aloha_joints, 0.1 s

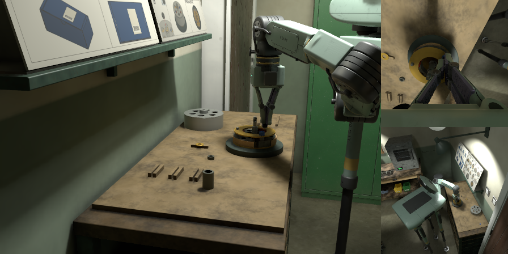R joints -57 108 54 139 51 98 14, 459 -85 954, 0 1 -100, -97 26 0, 0. Torso joints 582. Camera 996 932 1244, -29 -92 -27, -95 30 -1
[-0.994, 1.877, 0.946, 2.426, 0.897, 1.718, 0.249, 0.00, 0.582]

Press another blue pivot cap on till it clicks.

[-0.992, 1.880, 0.946, 2.422, 0.895, 1.721, 0.250, 0.16, 0.582]
